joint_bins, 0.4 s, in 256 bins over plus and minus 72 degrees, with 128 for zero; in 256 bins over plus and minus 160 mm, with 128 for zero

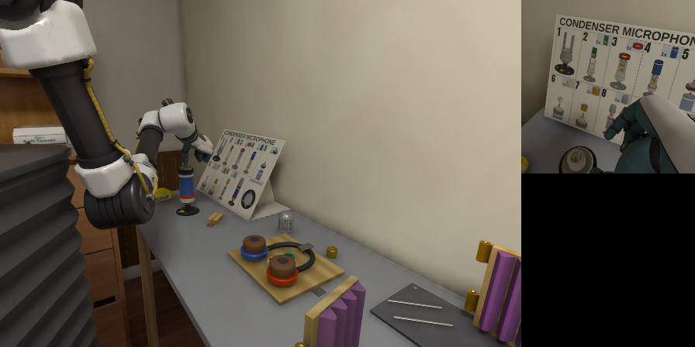R joints 9 9 109 -5 -71 67, 533 -295 196, 46 34 -82, 60 -80 1, 22, tips 15 21 124, 15 73 125, 6 43 70, -10 40 62, -22 41 56. Torso joints 442. Base. Camera -410 -451 402, 96 -7 -26, -7 -100 2

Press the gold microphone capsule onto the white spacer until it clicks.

115 146 134 125 120 151 57 128 128 128 128 128 128 128 128 131 128 128 131 128 128 129 128 128 128 128
